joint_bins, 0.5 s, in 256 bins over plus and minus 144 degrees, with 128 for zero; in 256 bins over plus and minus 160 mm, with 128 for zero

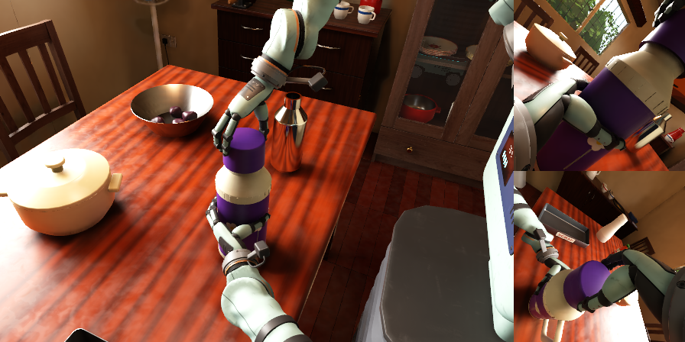R joints 126 50 -142 114 48 1 69, 450 -110 287, 1 0 -100, 55 84 1, 69, tips 13 -2 105, 17 80 105, 3 79 105. L joints 19 3 -36 66 147 -27 -32, 447 -104 128, -3 -100 3, -100 3 0, 81, tips 14 13 102, 19 -97 98, 4 -98 100. Torso joints 329. Base. Camera 227 407 674, 28 -73 -63, -92 -38 4

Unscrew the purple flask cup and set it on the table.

118 125 138 106 73 176 115 172 128 128 128 128 128 128 128 128 128 128 128 128 128 128 128 128 255 128 128 128 128 128 128 128 128 128 127 128 128 128
